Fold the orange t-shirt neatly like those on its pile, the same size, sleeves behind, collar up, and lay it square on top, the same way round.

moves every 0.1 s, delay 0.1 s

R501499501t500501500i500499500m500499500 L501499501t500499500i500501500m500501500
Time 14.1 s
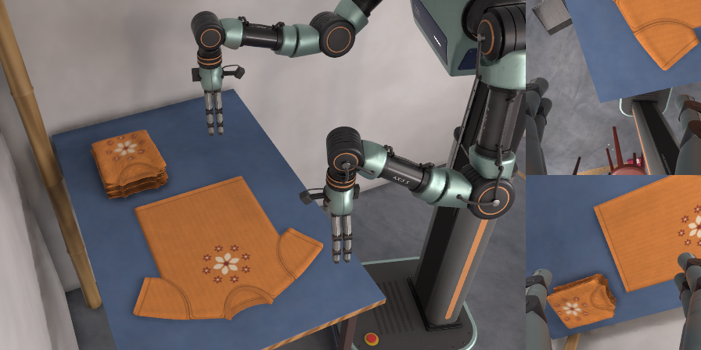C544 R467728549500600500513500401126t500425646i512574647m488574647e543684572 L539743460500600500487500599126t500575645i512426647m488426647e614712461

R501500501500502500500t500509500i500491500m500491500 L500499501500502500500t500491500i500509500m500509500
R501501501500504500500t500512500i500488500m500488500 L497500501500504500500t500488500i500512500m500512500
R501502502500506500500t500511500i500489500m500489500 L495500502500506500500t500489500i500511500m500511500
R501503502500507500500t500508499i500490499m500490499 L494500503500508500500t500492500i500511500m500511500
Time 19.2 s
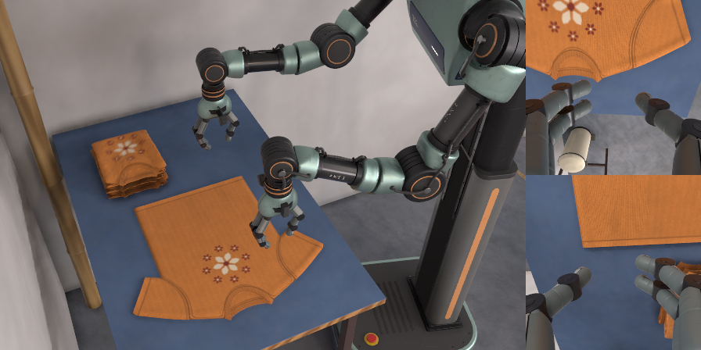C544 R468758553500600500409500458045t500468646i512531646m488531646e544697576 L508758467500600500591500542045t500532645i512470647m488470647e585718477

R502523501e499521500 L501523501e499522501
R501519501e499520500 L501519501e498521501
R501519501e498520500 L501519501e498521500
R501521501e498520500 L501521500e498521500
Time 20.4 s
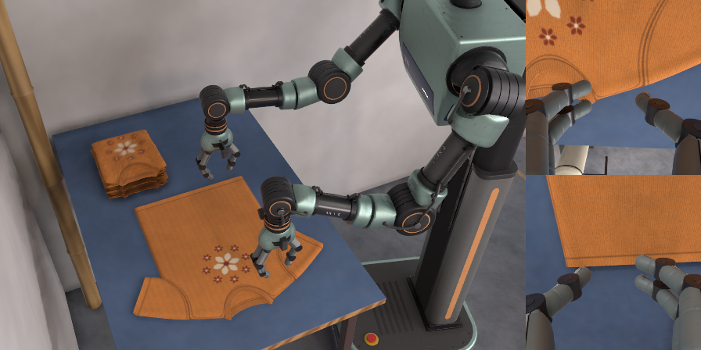C544 R468783553500600500409500458045t500468646i512531646m488531646e545724576 L508783467500600500591500542045t500532645i512470647m488470647e584744477

hold
hold
hold
R501503501 L500503500
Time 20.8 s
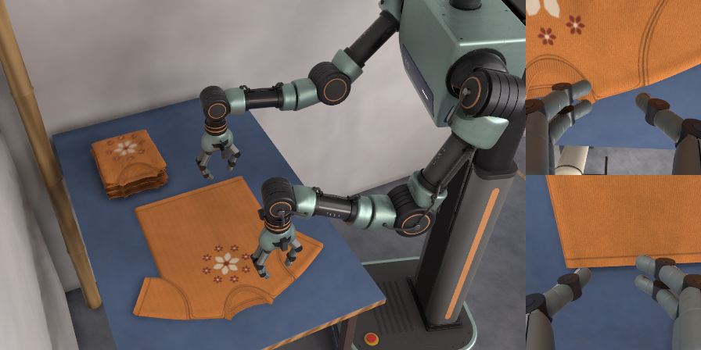C544 R468783553500600500409500458045t500468646i512531646m488531646e545724576 L508783467500600500591500542045t500532645i512470647m488470647e584744477

R501507500 L500507500
R501510500 L501511500
R501512499 L502513499
R502514500 L501513499
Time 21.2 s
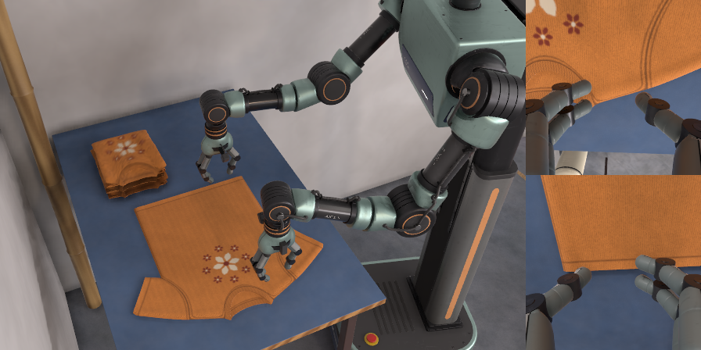C544 R468787553500600500409500458045t500468646i512531646m488531646e544723576 L508787467500600500591500542045t500532645i512470647m488470647e585744477

R502514499 L501514499
R502514499 L501514500499500501500
R502513499500499501500 L501513499
R502511500 L500510500
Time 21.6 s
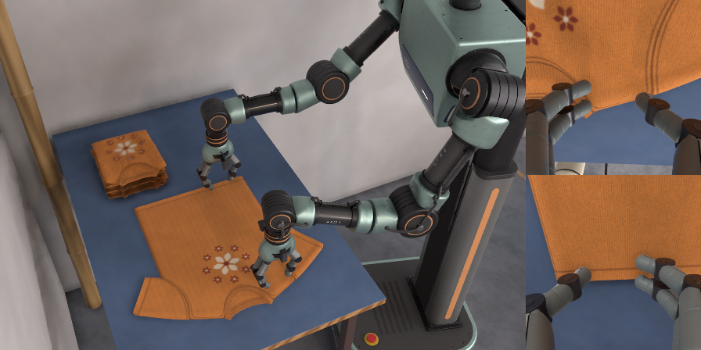C544 R468793552500600500409500458045t500468646i512531646m488531646e544723576 L508793466500600500591500542045t500532645i512470647m488470647e586745477

R502509500 L501509500
R501504500
L501501500
hold
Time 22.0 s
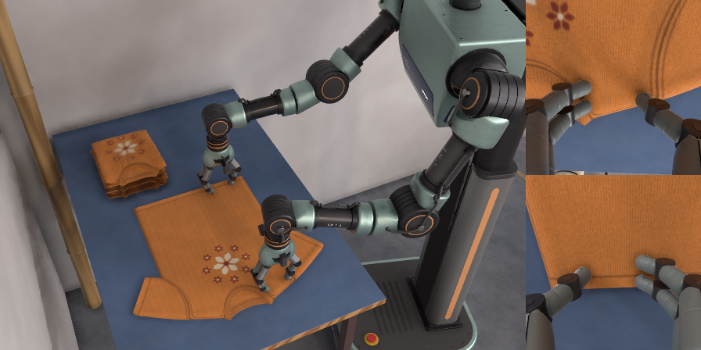C544 R468796552500600500410500457045t500468646i512531646m488531646e543722576 L508796466500600500591500542045t500532645i512470647m488470647e587745477

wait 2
R501500501 L501500501
R501501501 L501502501
R501501501 L501504501
L501504500
R501500500 L501504500
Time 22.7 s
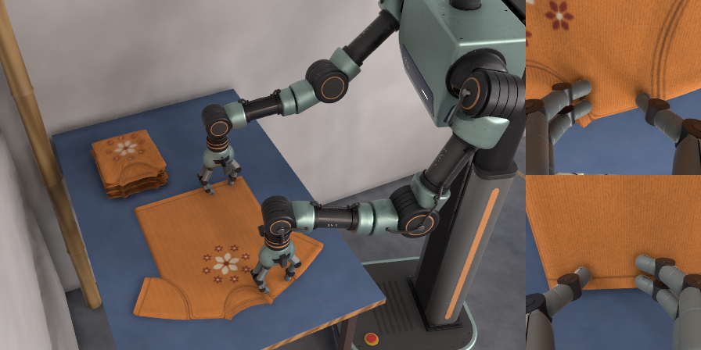C544 R468796552500600500410500457045t500468646i512531646m488531646e543722577 L508797466499600499591501542045t500532645i512470646m488470647e587745477

R501501500 Li500499500m500499500
R501501500
R501501500
R501502500 L502503501i500498501
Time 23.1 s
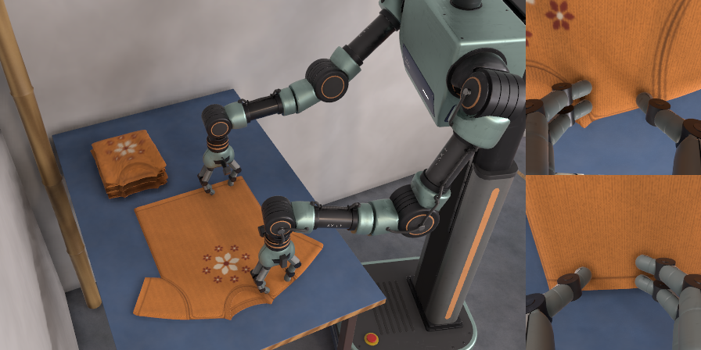C544 R468797552500600500410500457045t500468646i512531646m488531646e543722577 L508797466499600499591501542045t500533645i512470646m488470646e587745477

Lm500498501
hold
Ri500501501m500501501
Lt500500501
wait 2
Rt500505500i500495500m500495500 L501503500t500495500i500505500m500505500
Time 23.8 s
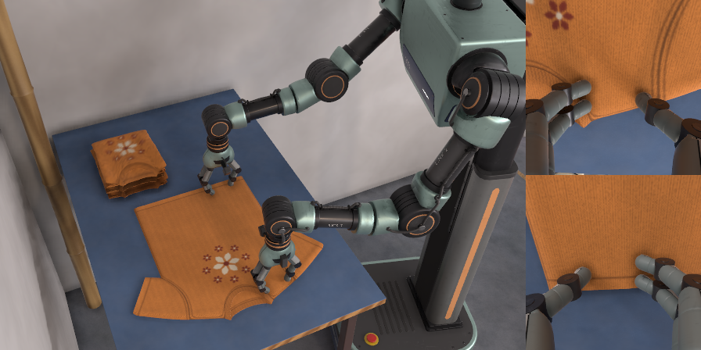C544 R468797552499600500410499457045t500468646i512530647m488531647e542722577 L508797466499600499591501542045t500532646i512469647m488469647e587745477

hold
Rt500505500i500495500m500495500 Lt500494500i500505500m500505500
R502503501t500505500i500495500m500495500 Lt500499500i500505500m500505500
Rt500505500i500495500m500495500 Li500505500m500505500
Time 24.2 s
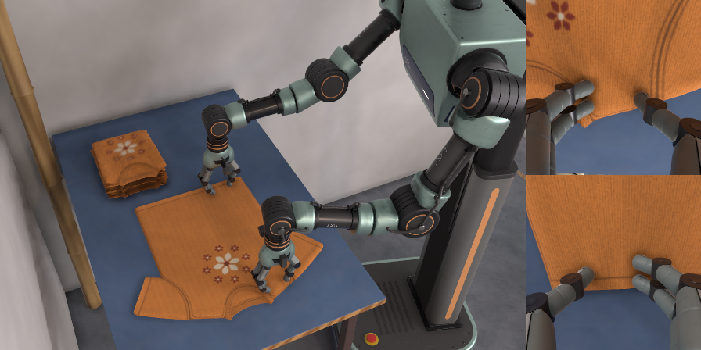C544 R468797552499600500410499457038t500472646i512527647m488527647e542722577 L508797466499600500591501542040t500530646i512473647m488473647e587745477

R502502501t500506500i500495500m500495500 Li500505500m500505500
Rt500506500i500494500m500494500 Li500505500m500506500
Rt500506500i500494500m500494500 Li500506500m500506500
Rt500506500i500494500m500494500 L502503501i500506500m500506500
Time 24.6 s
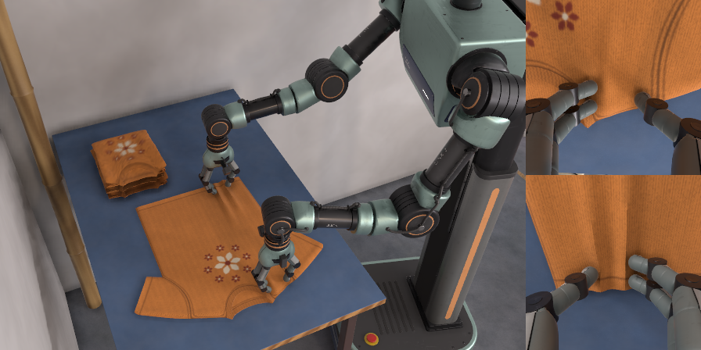C544 R468797552499600500410499457029t500477646i512522647m488522647e542722577 L507797466499600500591501542037t500531646i512477647m488477647e586745477

Rt500506500i500494500m500494500 Li500506500m500506500
Rt500507500i500494500m500494500 Li500506500m500506500
Rt500507499i500494499m500494499 Li500506500m500506500
Rt500507499i500493499m500494499 Li500507499m500507499
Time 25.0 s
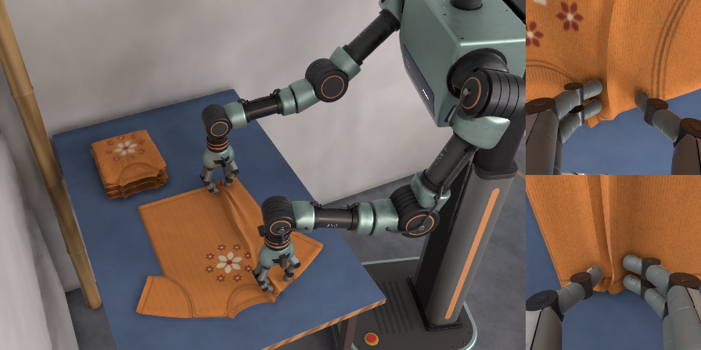C544 R468796552500600500410500457016t500483646i512516647m488516647e542722577 L507796466499600499591501542032t500531646i512482647m488482647e586745477

Rt500507499i500494499m500494499 Li500507499m500507499
Ri500495500m500495500 Li500507499m500507499
Rt500506500i500495500m500495500 Lm500506500
Rt500500499i500495500m500495500 Li500505500m500505500
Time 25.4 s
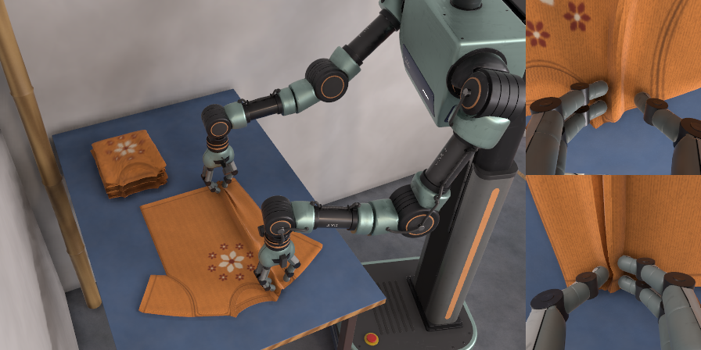C544 R468796552499600500410499457006t500488646i512512647m488511647e542722577 L508797466499600500591501542025t500530646i512488647m488488647e587745477

Rt500499500i500494500m500495500 Li500505500m500505500
R502502501i500494500m500494500 Li500505500m500506500
Ri500493499m500494500 Li500506500m500506500
Ri500492499m500494499 Li500506500m500506500
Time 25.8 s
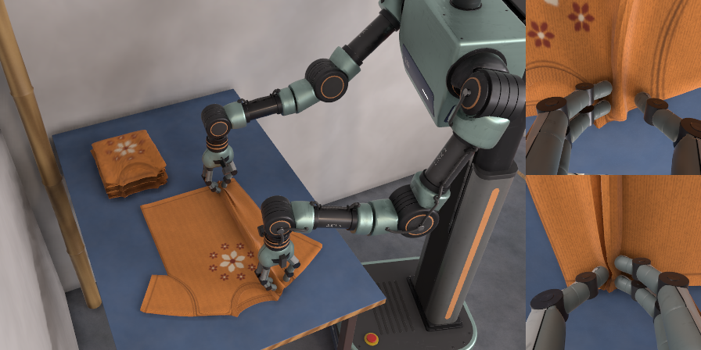C544 R468796552499600500410499457005t500486646i512508648m488507647e543722577 L507797466499600499591501542022t500531646i512492647m488491647e586745477

Ri500492499m500493499 L503504501i500506500m500507500
Rt500502499i500498499m500497499 Li500506499m500507499
R503503501t500513495i500490495m500490495 L504504501t500494499i500505498m500505498
Rt500524488i500482490m500482490 L504503501t500481494i500513493m500513493
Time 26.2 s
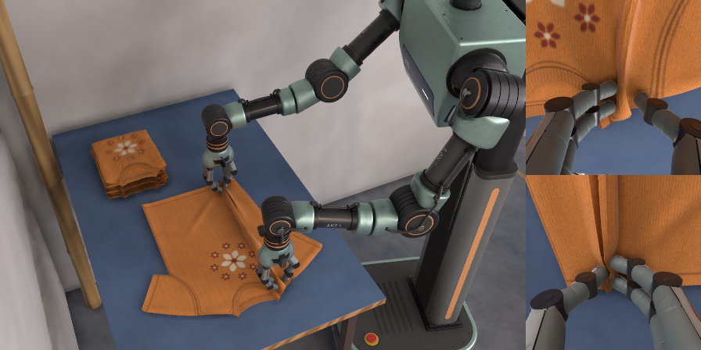C544 R468797552499600500410499457000t500487645i512505647m488504647e543722577 L507797466499600499591501542015t500529646i512497647m488497647e587745477

Rt500530482i500476486m500476486 L503503501t500471488i500520488m500520488
Rt500528483 Lt500472488i500520488m500520488
Ri500478487 L501501500
L501502500m500518490
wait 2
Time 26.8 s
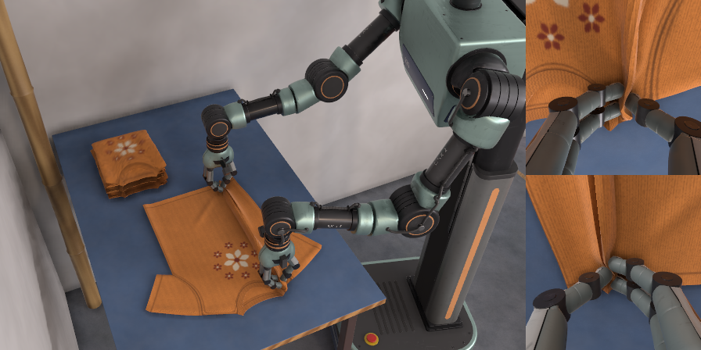C544 R468797552499600500410499457000t500490644i512503646m488503646e542722577 L508797466500600500591500542000t500520643i512503643m488503644e587745477

L501503500t500476489i500517490
R502503501
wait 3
R503502501
hold
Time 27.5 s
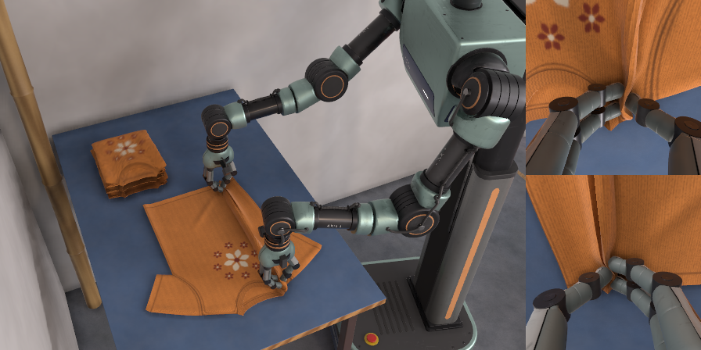C544 R468797552499600500410499457000t500490644i512503646m488503646e542722577 L508797466500600500591500542000t500520643i512503643m488503644e586745477

R502503501 L501502500
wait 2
L501503500
hold
R502502501
hold
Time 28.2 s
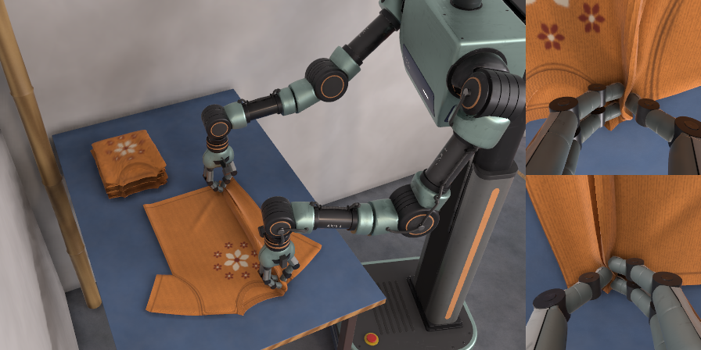C544 R468797552499600500410499457000t500490644i512503646m488503646e542721577 L508797466500600500591500542000t500520643i512503643m488503644e586745477

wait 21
R503499501 L501499499
R503495502 L500496499
R502492502500500499500 L499493498500500500500m500518489
R501489501 L499489499i500518490
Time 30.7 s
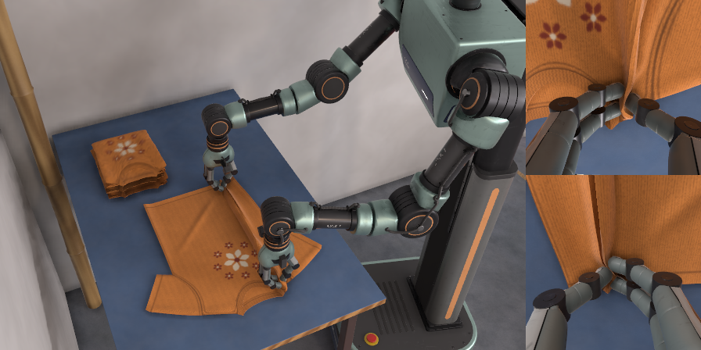C544 R468795552500600500410500457000t500490644i512502646m488503646e543723577 L507796466500600500591500542000t500520643i512503643m488503644e586745477

R502488502 L500487499
R502487502500501500500 L500486499
R502486502 L499486499
R501486501 L499486499m500518489
